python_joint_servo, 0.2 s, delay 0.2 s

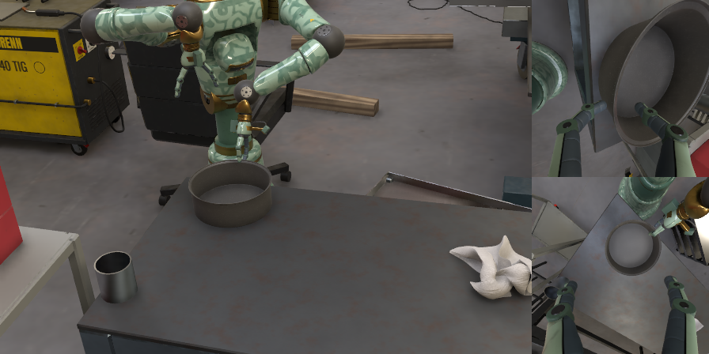R joints 127 58 -108 103 -70 98 134, 369 -233 1215, 0 0 -100, 0 100 0, 83, tips 0 -49 96, 0 49 97. L joints 85 6 -113 107 -133 58 73, 324 -118 965, 34 -33 -88, 63 -62 47, 28, tips 0 20 96, 0 -19 97. Torso joints 491. Camera 1826 -772 1898, -77 37 -52, 47 88 -7
right.servo_j([2.218, 1.009, -1.885, 1.797, -1.214, 1.707, 2.332])
right.gripper.move(0.083)
right.move_thumb(0.000, -0.049, 0.096)
right.move_index(0.000, 0.049, 0.097)
left.servo_j([1.481, 0.104, -1.976, 1.866, -2.328, 1.020, 1.281])
left.gripper.move(0.028)
left.move_thumb(0.000, 0.020, 0.096)
left.move_index(0.000, -0.019, 0.097)
torso.move(0.491)

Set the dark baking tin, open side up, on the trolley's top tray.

right.servo_j([2.216, 1.009, -1.886, 1.799, -1.216, 1.704, 2.333])
left.servo_j([1.409, 0.087, -2.019, 1.799, -2.404, 0.981, 1.291])
left.move_index(0.000, -0.020, 0.097)
